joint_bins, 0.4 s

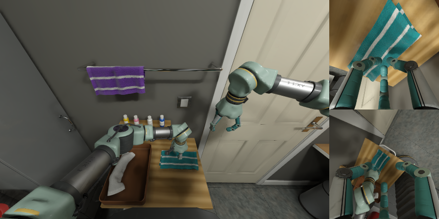R joints 108 50 -93 111 -120 112 25, 487 -255 358, 16 0 -99, -99 1 -16, 61, tips 0 -39 147, 34 19 147, -33 19 146. L joints 74 -3 -98 69 -136 89 116, 526 -89 74, 13 -1 -99, 41 91 5, 13, tips 0 15 147, 13 -7 147, -13 -7 146. Torso joints 506. Base. Head 0 35. Camera 116 -3 708, 82 0 -58, 0 -100 0

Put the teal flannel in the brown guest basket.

160 121 131 119 136 154 114 110 128 128 128 128 128 128 128 128 128 120 110 134 107 115 132 174 25 128 128 128 128 128 128 128 128 128 128 128 128 128 128 128
